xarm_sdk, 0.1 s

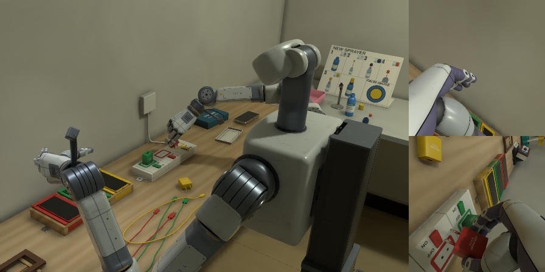R 621 -296 120, 59 1 -80, -11 99 -7, 34, tips 15 21 124, 24 69 125, 6 69 125, -10 43 56, -22 42 51. L 537 296 344, 47 -86 -21, -86 -50 12, 96, tips 15 12 123, 21 -106 124, 4 -106 125, -13 -107 122, -28 -104 102. Base. Camera -273 967 894, 46 -77 -44, -85 -53 5
right.set_servo_cartesian([621.4, -295.9, 120.2, -174.9, 36.1, -170.4])
right.set_gripper_position(297)
right.move_thumb(15.1, 20.6, 124.3)
right.move_index(24.0, 69.3, 125.2)
right.move_middle(6.2, 69.2, 124.8)
right.move_ring(-10.1, 43.2, 55.7)
right.move_little(-22.1, 42.1, 50.7)
left.set_servo_cartesian([537.4, 295.8, 344.4, 149.1, -76.1, -29.6])
left.set_gripper_position(850)
left.move_thumb(15.0, 12.0, 123.1)
left.move_index(21.1, -105.6, 124.2)
left.move_middle(4.0, -106.2, 125.3)
left.move_ring(-12.6, -106.9, 121.5)
left.move_little(-28.2, -104.4, 102.2)
base.move(0.0, 0.0, 0.0)

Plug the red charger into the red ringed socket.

right.set_servo_cartesian([635.5, -296.8, 123.2, -175.0, 46.4, -172.0])
right.set_gripper_position(169)
right.move_thumb(19.9, 62.3, 108.1)
right.move_index(21.4, 48.5, 118.2)
right.move_middle(5.3, 49.3, 116.8)
right.move_ring(-10.3, 43.5, 55.6)
right.move_little(-21.7, 42.1, 50.6)
left.set_servo_cartesian([537.4, 295.8, 344.6, 149.1, -76.1, -29.6])
base.move(0.0, -0.2, 0.0)
